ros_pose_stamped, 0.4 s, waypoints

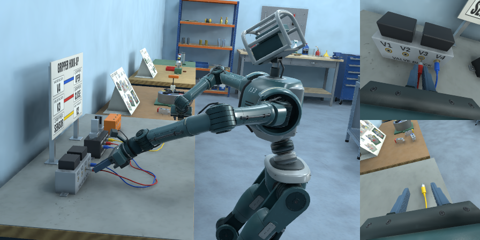R 408 -449 65, 0 -81 -59, -100 0 0, 55. L 689 321 54, 81 -2 -59, -1 -100 1, 12. Base. Camera 387 1661 608, 1 -97 -25, -100 -3 7
right_pose: {position: {x: 0.4085, y: -0.4492, z: 0.0655}, orientation: {x: 0.629, y: -0.631, z: 0.320, w: 0.321}}
right_gripper: {position: 0.0546}
left_pose: {position: {x: 0.6892, y: 0.3208, z: 0.0536}, orientation: {x: 0.891, y: -0.003, z: 0.453, w: 0.007}}
left_gripper: {position: 0.0117}
base: {forward: 0.0000, left: 0.0000, turn_left: 0.000}

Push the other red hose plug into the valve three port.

right_pose: {position: {x: 0.4087, y: -0.4492, z: 0.0653}, orientation: {x: 0.629, y: -0.631, z: 0.320, w: 0.321}}
left_pose: {position: {x: 0.7057, y: 0.3212, z: 0.0536}, orientation: {x: 0.891, y: -0.002, z: 0.454, w: 0.007}}
left_gripper: {position: 0.0000}
